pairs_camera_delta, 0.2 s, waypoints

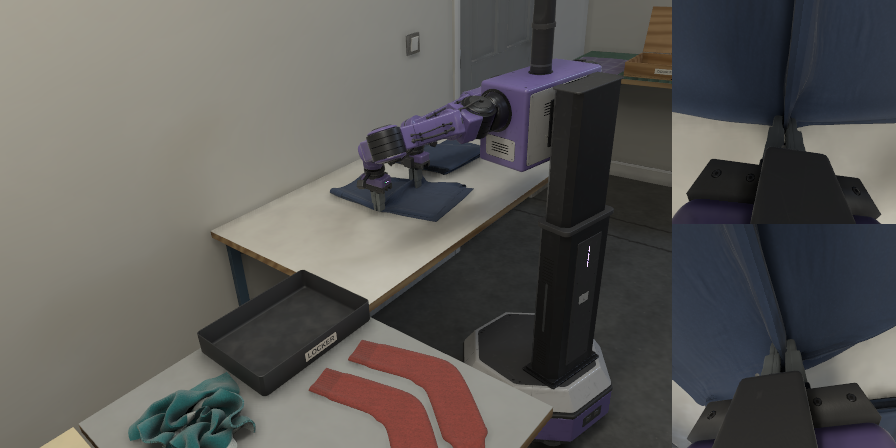R 291 -147 2127, 10 88 46, -71 -26 65, 10. L 148 -59 1989, 15 84 52, 71 27 -65, 7. Base. Camera 900, -10 -88 -46

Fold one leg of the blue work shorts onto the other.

R: position x=+0 y=-6 z=-2 rotation rx=+0.4 ry=+0.1 rz=+0.0 grip=-5 | L: position x=-2 y=-10 z=-6 rotation rx=-0.5 ry=+0.3 rz=-0.1 grip=-2 | base forward=+0 left=+0 turn_left=+0.0
